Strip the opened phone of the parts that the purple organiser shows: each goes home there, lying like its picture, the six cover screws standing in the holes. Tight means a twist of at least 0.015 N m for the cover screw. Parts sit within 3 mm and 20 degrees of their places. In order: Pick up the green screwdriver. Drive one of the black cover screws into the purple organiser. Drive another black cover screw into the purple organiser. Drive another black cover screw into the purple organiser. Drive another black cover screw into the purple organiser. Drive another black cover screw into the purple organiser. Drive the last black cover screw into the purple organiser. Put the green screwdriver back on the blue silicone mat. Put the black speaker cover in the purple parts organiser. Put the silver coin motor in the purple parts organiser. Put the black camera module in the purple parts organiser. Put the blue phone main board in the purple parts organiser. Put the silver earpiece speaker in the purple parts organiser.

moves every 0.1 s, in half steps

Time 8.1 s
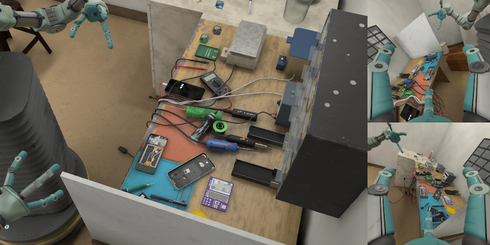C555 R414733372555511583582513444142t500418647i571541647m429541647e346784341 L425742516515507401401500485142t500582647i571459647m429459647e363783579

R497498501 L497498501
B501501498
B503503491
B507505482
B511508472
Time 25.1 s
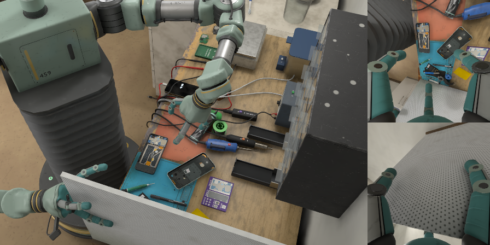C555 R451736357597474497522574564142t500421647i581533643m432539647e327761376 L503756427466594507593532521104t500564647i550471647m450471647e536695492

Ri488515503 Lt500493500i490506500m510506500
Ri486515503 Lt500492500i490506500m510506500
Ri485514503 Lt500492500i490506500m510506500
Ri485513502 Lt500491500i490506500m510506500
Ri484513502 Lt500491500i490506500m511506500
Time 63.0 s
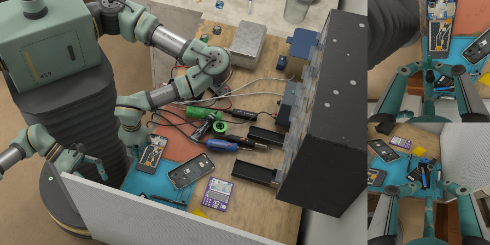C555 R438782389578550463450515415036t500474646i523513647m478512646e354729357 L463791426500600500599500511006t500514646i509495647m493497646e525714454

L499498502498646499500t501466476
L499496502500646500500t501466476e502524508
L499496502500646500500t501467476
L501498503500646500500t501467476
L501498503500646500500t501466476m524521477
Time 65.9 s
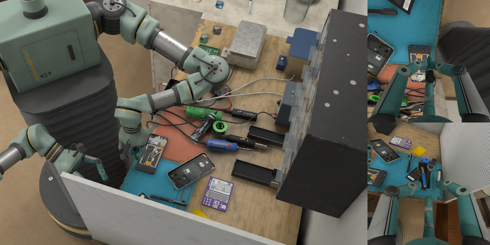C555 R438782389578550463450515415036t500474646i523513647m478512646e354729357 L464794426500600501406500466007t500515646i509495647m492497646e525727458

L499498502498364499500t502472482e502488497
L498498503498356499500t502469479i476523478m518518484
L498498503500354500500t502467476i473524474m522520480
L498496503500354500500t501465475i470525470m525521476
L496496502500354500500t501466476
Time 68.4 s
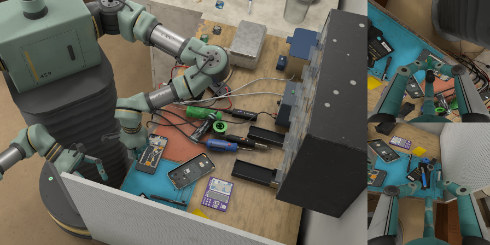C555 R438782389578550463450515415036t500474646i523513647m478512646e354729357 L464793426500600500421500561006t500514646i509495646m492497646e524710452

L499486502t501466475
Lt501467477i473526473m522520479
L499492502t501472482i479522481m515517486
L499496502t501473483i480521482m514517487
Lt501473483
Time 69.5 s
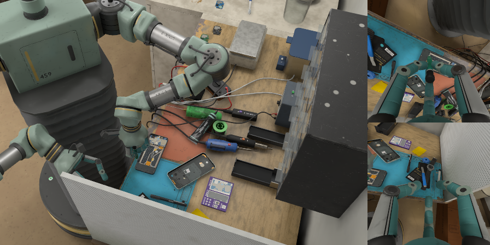C555 R438782389578550463450515415036t500474646i523513647m478512646e354729357 L464791426500600500438500579006t500514646i509495647m492497646e524709452

L496498502500646500500t501467477i473524474m522520480
L499496502500646500500t501466475i470526470m525521476
L499498502500646500500t501466475e503524509
L498498503500646500500t501466475
L498498503500646500500t501466475
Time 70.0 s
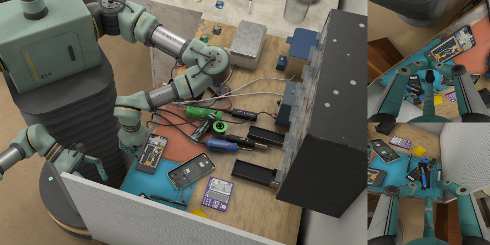C555 R438782389578550463450515415036t500474646i523513647m478512646e354729357 L463791426500600500539500592006t500514646i509495647m492497646e524713454

L498498503500646500500t501466475
L498498503500646500500t501466475i471526470
L498498503500646500500t501466475
L498498503500646500500t501466475e500526507
L498498503500646500500t501466475
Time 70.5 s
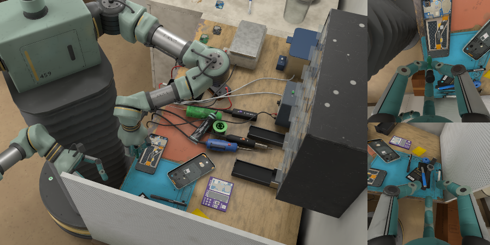C555 R438782389578550463450515415036t500474646i523513647m478512646e354729357 L463791426500600500600500500006t500514646i509495647m492497646e525717455

L501498503500646500500t501466475
L501498503498646499500t501466475
L501498503500646500500t501466475
L501496503500646500500t501466475
L501496503500646500500t501466476m524521477
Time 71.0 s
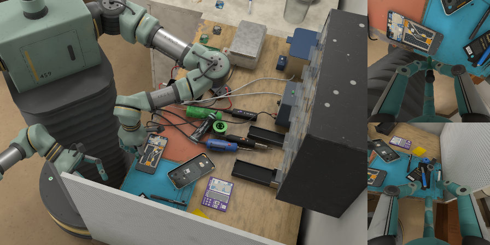C555 R438782389578550463450515415036t500474646i523513647m478512646e354729357 L463791426500600500548500412006t500514646i509495647m492497646e525721456

L502498501500646500500t501466475e502524511
L500498500499646502500t501466475
L500498500500646500500t501466475
L499498502500646500500t501466475
L499498502500646500500t501466475e497528508
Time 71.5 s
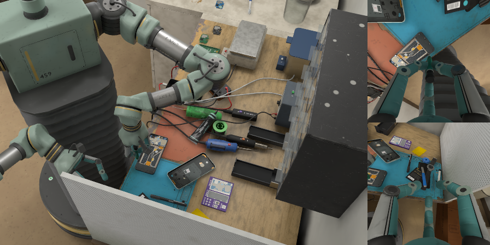C555 R438782389578550463450515415036t500474646i523513647m478512646e354729357 L464791426500600500446500416006t500514646i509495647m492497646e525725458

L497498501500646500500t501466475
L498498499500624500500t501466475
L500500500500580500500t501466475
L499502502t501466475
Lt501467477i473526473m522520479
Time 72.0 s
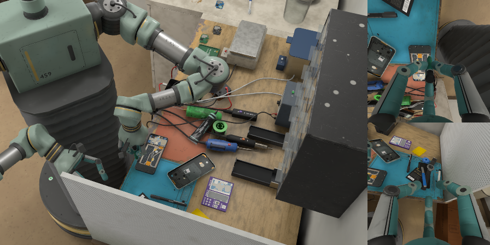C555 R438782389578550463450515415036t500474646i523513647m478512646e354729357 L464792426500600500403500476006t500514646i509495647m492497646e525730459

Lt501472482i479522481m515517486
L499498502t501473483i480521482m514517487
Lt501473483
Lt501472483
Lt501472482
Lt501472482
Lt501472482
L500498500t501472482
L500502500t501472482
L500506500t501472482
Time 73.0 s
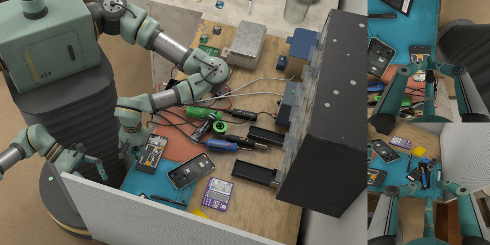C555 R438782389578550463450515415036t500474646i523513647m478512646e354729357 L464792426500600500403500477006t500515646i509495647m492497646e525730459

L499508502500478500500t501472482
L501504503500434500500t501472482m515516487
L499500504498390499500t501472482
L499498504498364499500t501472482e504482498
L497498505498356499500t501469479i477523478m518518484
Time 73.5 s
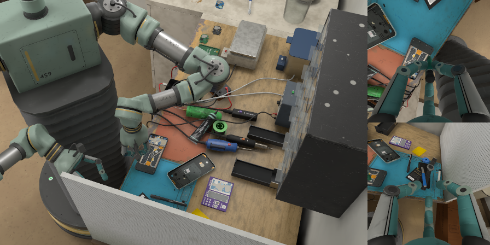C555 R438782389578550463450515415036t500474646i523513647m478512646e354729357 L464793426500600500426500433006t500514646i509495647m492497646e525729459

L497498505500354500500t501467476i473524474m522520480
L498496503500354500500t501465475i470526470m525521476
L496496502500354500500t501466475e500486493
L496496502500354500500t501466475
L496498502500354500500t501466475i471526470
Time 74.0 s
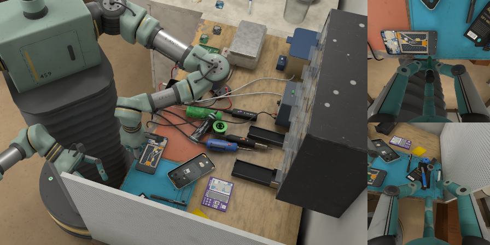C555 R438782389578550463450515415036t500474646i523513647m478512646e354729357 L464793426500600500533500406006t500514646i509495647m492497646e525725458

L496498502500354500500
L496498502500354500500
L496498499500354500500
L496498499500354500500e498486492
L497496498500354500500
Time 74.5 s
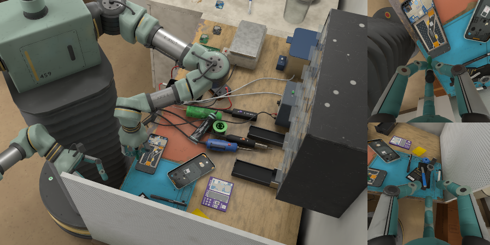C555 R438782389578550463450515415036t500474646i523513647m478512646e354729357 L463794426500600500599500483006t500514646i509495647m492497646e525721456

L497498501500354500500
L498496499500354500500
L498498499500354500500e497488493
L498498499500354500500
L498498499500354500500
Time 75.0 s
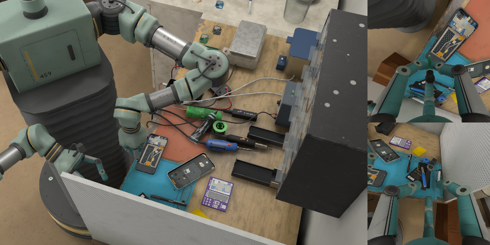C555 R438782389578550463450515415036t500474646i523513647m478512646e354729357 L463794426500600500562500578006t500514646i509495647m492497646e524717454

L500498500500354500500
L501496498500354500500
L502496501500354500500e498488496
L503496499500354500500
L502498501500354500500
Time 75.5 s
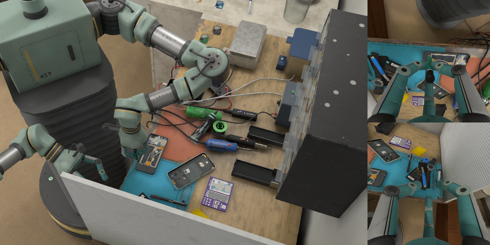C555 R438782389578550463450515415036t500474646i523513647m478512646e354729357 L463793425500600500461500592006t500514646i509495647m492497646e524714453

L502498501500354500500
L501496503500376500500
L501488503500420500500e501494503
L501486503e502496504
Lt501467477i473526473m522519480e502498504
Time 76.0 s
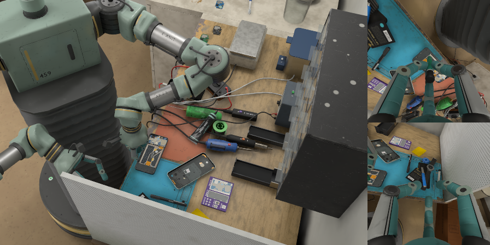C555 R438782389578550463450515415036t500474646i523513647m478512646e354728357 L464792425500600500412500548006t500514646i509495647m492497646e524711453

Lt501472482i479523481m516517486
Lt501473483i480521482m514516487
Lt501473483
Lt501472482
L498496503500522500500t501471481
L496494502500566500500
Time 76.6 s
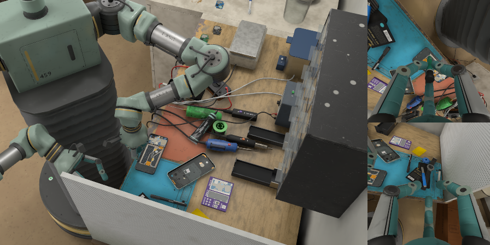C555 R438782389578550463450515415036t500474646i523513647m478512646e354729357 L464792425500600500413500550007t500514646i509495647m492497646e524711453

L496492502500610500500t501472481
L496494502500636500500t501472482
L496496502500644500500t501469479i477523478m519518484
L496498502500646500500t501467476i473525474m522520480e503524507
L496498502500646500500t501465474i470526469m525521476
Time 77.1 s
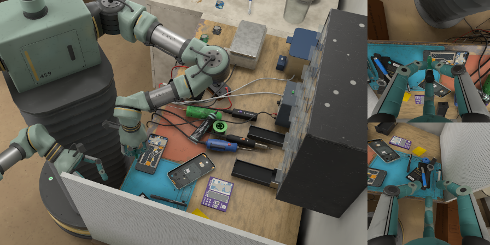C555 R438782389578550463450515415036t500474646i523513647m478512646e354729357 L463791425500600500486500599006t500514646i509495647m492497646e524713453

L498498503500646500500t501466475
L497498505500646500500t501466475
L497498505500646500500t501466475i471526470
L497498505500646500500
L499496504500646500500e504526512
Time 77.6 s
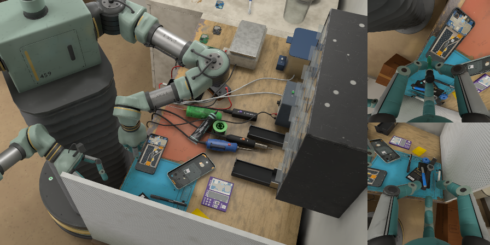C555 R438782389578550463450515415036t500474646i523513647m478512646e354729357 L463791426500600500573500568006t500514646i509495647m492497646e525717454

L499498504500646500500
L501498503500646500500
L501498503500646500500
L502496504500646500500
L502498504500646500500
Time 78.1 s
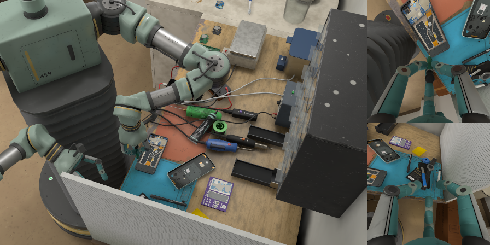C555 R438782389578550463450515415036t500474646i523513647m478512646e354729357 L463791426500600500591500459006t500514646i509495647m492497646e525721456

L501498503500646500500
L502498501500646500500e503530514
L502498501500646500500
L502498501500646500500
L500498500499646502500
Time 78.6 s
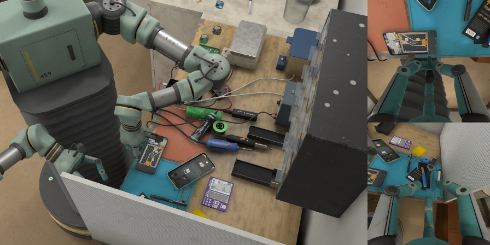C555 R438782389578550463450515415036t500474646i523513647m478512646e354729357 L464791427500600501508501400006t500514646i509495647m492497646e525726459

L501498498499646502500
L500498500500646500500
L501496498498646499500
L498496499498646499500e494528506
L498498499500624500500
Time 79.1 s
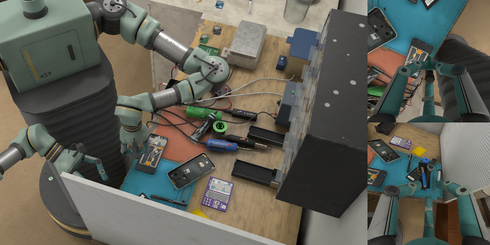C555 R438782389578550463450515415036t500474646i523513647m478512646e354729357 L464791426500600500416500445006t500514646i509495647m492497646e525730460

L497502501500580500500
Lt501466475i471527470m524520477
Lt501467477i473526473m522519480
Lt501472482i479523480m516516487
L499498502t501473483i480522482m514516488
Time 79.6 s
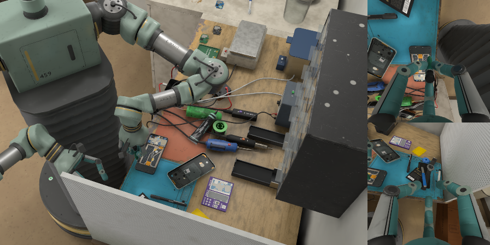C555 R438782389578550463450515415036t500474646i523513647m478512646e354729357 L464792426500600500403500478006t500514646i509495647m492497646e524733461

Lt501473483
Lt501472482m515516487
Lt501471481i480522481
hold
L499498502t501472482
L499500502
L498504503
L498508503
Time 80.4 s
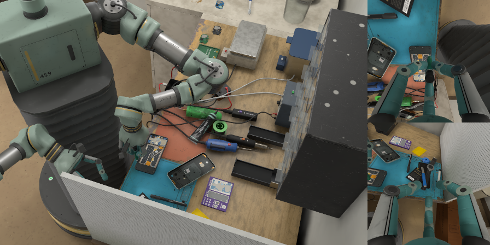C555 R438782389578550463450515415036t500474646i523513647m478512646e354729357 L464792426500600500403500477007t500514646i509495647m492497646e524733461

L499508504500478500500
L501504503500434500500
L501500503500390500500
L498498503500364500500
L497496505500356500500t501469479i476524477m519518484e502482494
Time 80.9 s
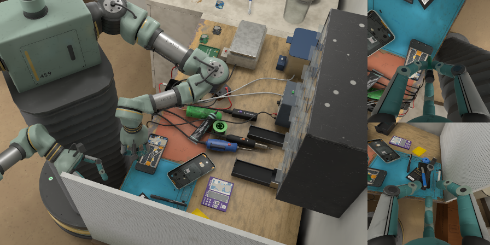C555 R438782389578550463450515415036t500474646i523513647m478512646e354729357 L464794426500600500426500433007t500514646i509495647m492497646e525732461

L497496505500354500500t501467476i473525473m522519480
L497496505500354500500t501465475i470526469m525521476
L496498502500354500500t501466475
L496498502500354500500t501466475
L494498501500354500500t501466475e498484489
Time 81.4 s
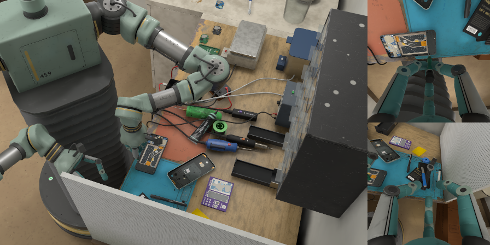C555 R438782389578550463450515415036t500474646i523513647m478512646e354729357 L464794427500600500523500403006t500514646i509495647m492497646e525727459

L494498501500354500500
L496498499500354500500
L496498499500354500500
L497496498500354500500
L497496501500354500500e498486492
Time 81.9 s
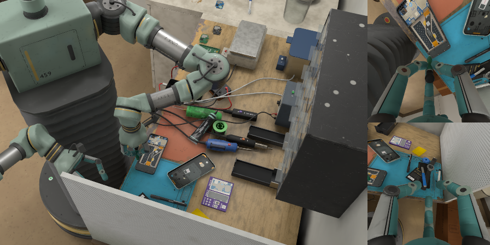C555 R438782389578550463450515415036t500474646i523513647m478512646e354729357 L463794426500600500596500473006t500514646i509495647m492497646e525723457

L498496499500354500500
L497498501500354500500
L498498499500354500500
L501498498500354500500
L501498498500354500500e501486496
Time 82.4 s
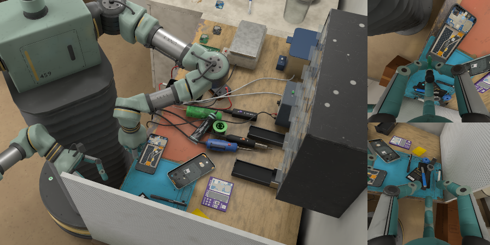C555 R438782389578550463450515415036t500474646i523513647m478512646e354729357 L463794426500600500577500563006t500514646i509495647m492497646e524719455

L501496498500354500500
L500498500500354500500
L502496501500354500500
L502498501500354500500e503486499
L502498501500354500500t501466475i471527469m525520477
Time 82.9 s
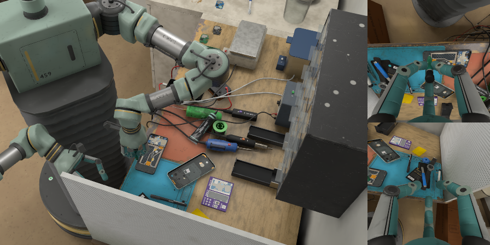C555 R438782389578550463450515415036t500474646i523513647m478512646e354729357 L463793425500600500471500596006t500514646i509495647m492497646e524716454

L502498501500354500500
L502494501500376500500
L501488503500420500500
L501486503
L498488503t501467477i473526472m523519480
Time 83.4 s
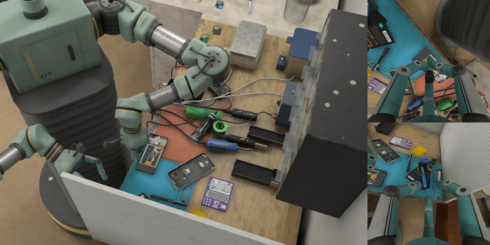C555 R438782389578550463450515415036t500474646i523513647m478512646e354729357 L464792425500600500413500548006t500514646i509495647m492497646e524712453

Lt501472482i479523480m516516487
Lt501473483i480522481m514516487
Lt501473483
Lt501472482m515516487
L499496502498522499500e504508505
L499494502498566499500
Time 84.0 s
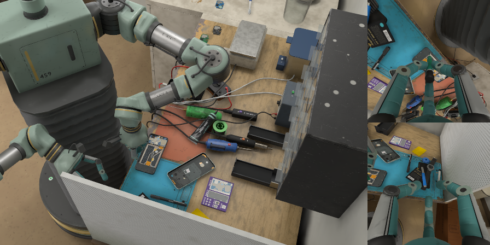C555 R438782389578550463450515415036t500474646i523513647m478512646e354729357 L464792425500600500412500548006t500514646i509495647m492497646e524712453

L498494503500610500500
L496494502500636500500
L496496502500644500500t501469479i476524477m519517484e499520504
L496498502500646500500t501467476i473525473m522519480
L496498502500646500500t501466475i470526469m525521476
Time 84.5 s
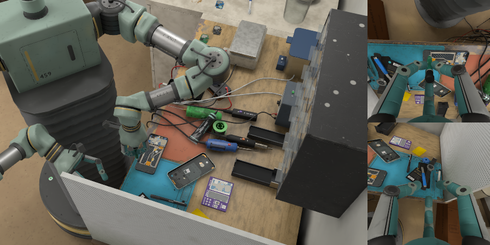C555 R438782389578550463450515415036t500474646i523513647m478512646e354729357 L463791425500600500486500599006t500514646i509495647m492497646e525715454

L496498502500646500500t501466475
L496498502500646500500t501466475e502526508
L497498505500646500500t501466475
L498498506500646500500
L498498506500646500500
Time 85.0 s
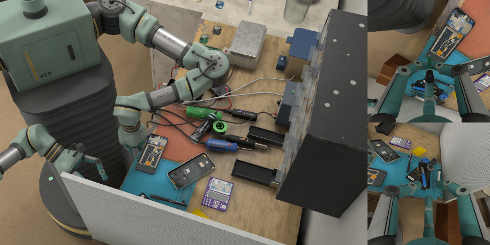C555 R438782389578550463450515415036t500474646i523513647m478512646e354729357 L463791426500600500573500568006t500514646i509495647m492497646e525720456

L499498504500646500500
L499498504500646500500e501526510
L499498504500646500500
L501496503498646499500
L501496503498646499500
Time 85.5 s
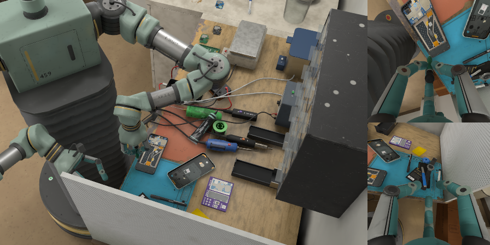C555 R438782389578550463450515415036t500474646i523513647m478512646e354729357 L463791427500600500591500459006t500514646i509495647m492497646e525724457

L501496503500646500500
L502498504500646500500e500524512
L502498501500646500500
L503498499500646500500
L502498501500646500500e498530511
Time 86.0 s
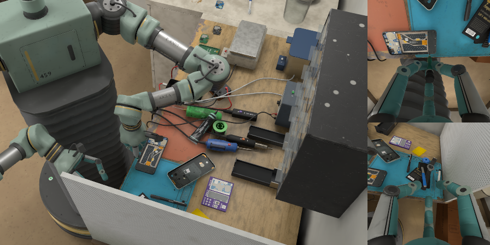C555 R438782389578550463450515415036t500474646i523513647m478512646e354729357 L464791427500600500508500400006t500514646i509495647m492497646e525728459

L502498501500646500500
L500498500500646500500
L501498498498646499500
L499498497500646500500t501466475i471527469m525520477
L498500499500624500500e493530507
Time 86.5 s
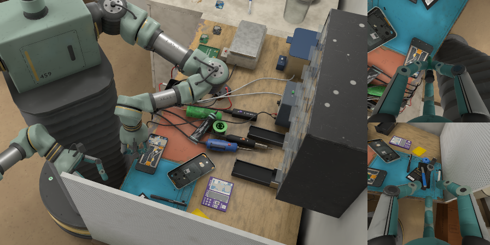C555 R438782389578550463450515415036t500474646i523513647m478512646e354729357 L464791426500600500416500445006t500514646i509495647m492497646e524734461

L498500499500580500500
L499502502
Lt501467477i473526472m523519480
Lt501472482i479523479m516516486
Lt501473483i480522481m515516487
Lt501473483
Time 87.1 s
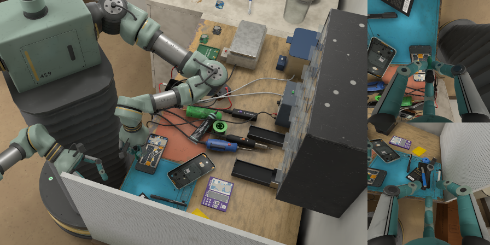C555 R438782389578550463450515415036t500474646i523513647m478512646e354729357 L464792426500600500403500477006t500514646i510495647m492497646e524737462

Lt501472482
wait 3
L497500501
L497504501
L497506501500492500500
L498506503500454500500
L499502504500408500500
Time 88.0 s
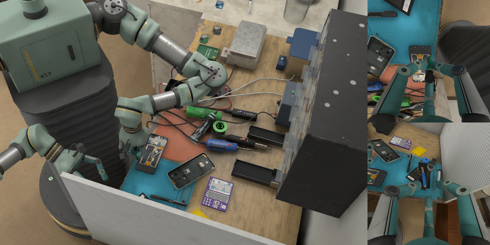C555 R438782389578550463450515415036t500474646i523513647m478512646e354729357 L464793426500600500404500471006t500514646i510495647m492497646e524737462

L499498504500372500500
L498496503500358500500t501471481i478523479m517516486e506478494
L497496505498354499500t501468478i475525475m520518482
L495498504498354499500t501466476i471526471m524520478
L495498504500354500500t501466475i470526469m525520476
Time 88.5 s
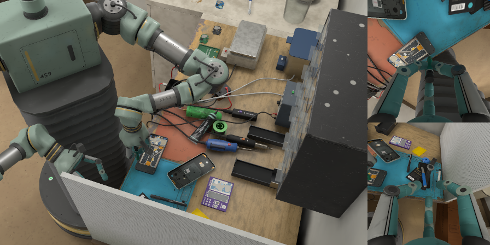C555 R438782389578550463450515415036t500474646i523513647m478512646e354729357 L464793427500600500472500404006t500514646i509495647m492497646e525732461

L496498502500354500500t501466475e501480491
L496498502500354500500t501466475
L496496502500354500500
L494496501500354500500
L496496499500354500500e499482490
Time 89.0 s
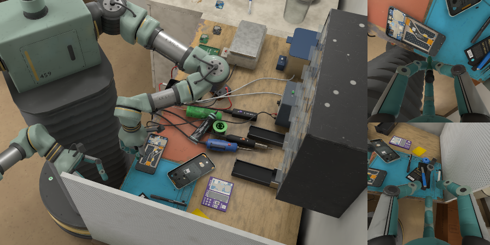C555 R438782389578550463450515415036t500474646i523513647m478512646e354729357 L463793427500600500562500422006t500514646i509495647m492497646e525727458

L496498499500354500500
L497498498500354500500
L497498498500354500500
L498498499500354500500e498484492
L498498499500354500500
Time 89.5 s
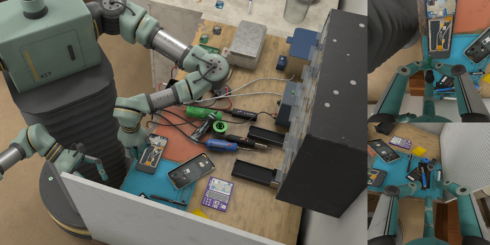C555 R438782389578550463450515415036t500474646i523513647m478512646e354729357 L463793426500600500596500527006t500514646i509495647m492497646e525723456

L500498500500354500500
L501496498500354500500
L501496498500354500500e501484496
L501498498500354500500
L500498500500354500500
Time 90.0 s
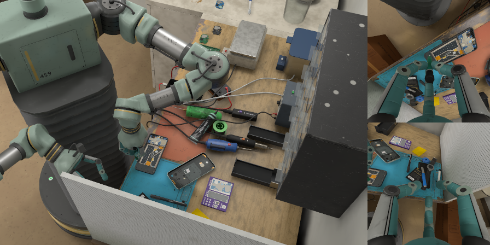C555 R438782389578550463450515415036t500474646i523513647m478512646e354729357 L463793425500600500522500597006t500514646i509495647m492497646e524719455

L502498501500354500500
L502498501500354500500e499488497
L503496502500354500500
L503496502500362500500i471527469m524520478
L502490504500400500500
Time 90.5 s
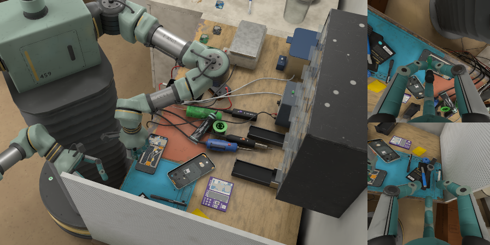C555 R438782389578550463450515415036t500474646i523513647m478512646e354729357 L464793425500600500426500567006t500514646i509495647m492497646e525716454

L499486502
hold
Lt501470480i476525476m518517484
L499496502t501473483i480522481m514516488
L499496502t501473483
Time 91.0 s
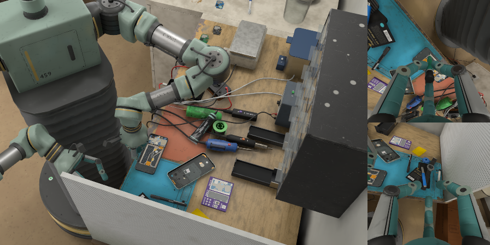C555 R438782389578550463450515415036t500474646i523513647m478512646e354729357 L464792425500600500412500548006t500514646i509495647m492497646e525714454

Lt501473483
L499496502498508499500t501472482
L496496502498546499500
L496494502500592500500e501512503
L494494501500630500500
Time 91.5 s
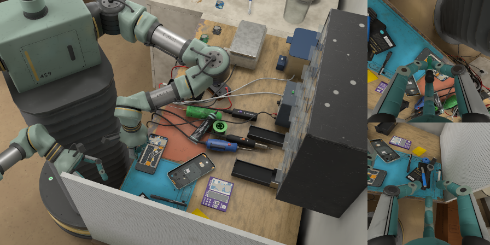C555 R438782389578550463450515415036t500474646i523513647m478512646e354729357 L464791425500600500425500566006t500514646i509495647m492497646e525714454

L496496502500642500500t501471481i478523479m517516486
L496496502500646500500t501468478i474525475m521518482e499522504
L496498502500646500500t501466476i471526471m524520478
L496498502500646500500t501466475i470526468m525521476
L495498504500646500500t501466475
